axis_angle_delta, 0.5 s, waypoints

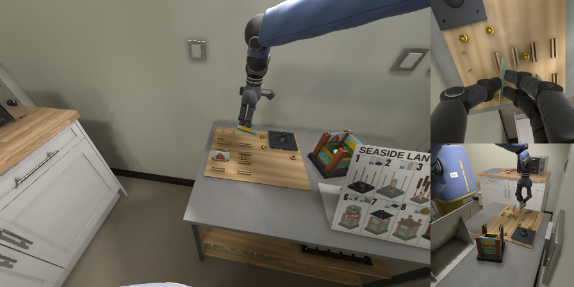R 772 85 171, 0 2 -100, -99 13 0, 0, tips 0 -11 176, 15 10 178, -15 10 178. Base. Camera 136 24 611, 70 23 -68, 32 -95 0

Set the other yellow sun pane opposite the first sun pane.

position: -0.3 -19.5 6.5; rotation: 0.02 0.05 -1.00 30.3; thumb: 0.0 1.2 -0.5; index: 0.0 -1.0 -0.4; middle: 0.0 -1.0 -0.4
base: 0.0 0.0 0.0
